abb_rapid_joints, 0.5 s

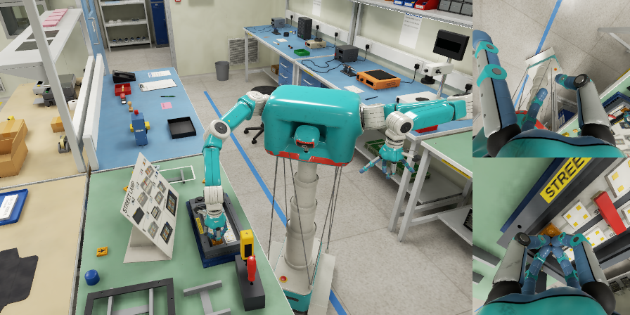R joints 85 33 -107 47 -65 64 77, 599 -255 67, 0 -1 -100, -61 79 -1, 7, tips 0 -11 120, 9 0 119, 0 9 119, -9 0 119. L joints 109 98 -92 134 -66 86 74, 302 339 311, -1 0 -100, 94 34 -1, 22, tips 0 18 123, 95 0 110, 0 -18 124, -96 0 108. Torso joints 531. Base. Camera 1511 197 1071, -79 -31 -53, -35 94 -3
T_ROB_R: MoveAbsJ [84.7,32.6,-107.5,47.1,-65.1,64.5,77.5], vmax, fine, tool0;
T_ROB_R: g_MoveTo 7.2;
T_ROB_R: Set_thumb [0.0,-11.4,120.1];
T_ROB_R: Set_index [9.2,0.0,118.9];
T_ROB_R: Set_middle [0.0,9.2,119.2];
T_ROB_R: Set_ring [-9.4,0.0,119.1];
T_ROB_L: MoveAbsJ [109.1,98.4,-92.4,134.1,-66.1,85.8,74.4], vmax, fine, tool0;
T_ROB_L: g_MoveTo 22.1;
T_ROB_L: Set_thumb [0.0,17.5,123.3];
T_ROB_L: Set_index [94.7,0.0,109.9];
T_ROB_L: Set_middle [0.0,-17.9,123.6];
T_ROB_L: Set_ring [-96.4,0.0,108.3];
Set_torso [530.6];
Set_base [0.0,0.0,0.0];

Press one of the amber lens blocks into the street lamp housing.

T_ROB_R: MoveAbsJ [84.6,32.5,-107.5,47.0,-65.1,64.3,77.5], vmax, fine, tool0;
T_ROB_R: g_MoveTo 18.9;
T_ROB_R: Set_thumb [0.0,-16.4,123.1];
T_ROB_R: Set_index [16.2,0.0,122.9];
T_ROB_R: Set_middle [0.0,16.2,123.2];
T_ROB_R: Set_ring [-16.4,0.0,123.1];
T_ROB_L: g_MoveTo 22.4;
T_ROB_L: Set_thumb [0.0,16.8,123.3];
T_ROB_L: Set_index [96.8,0.0,107.9];
T_ROB_L: Set_middle [0.0,-18.0,123.7];
T_ROB_L: Set_ring [-95.9,0.0,108.9];
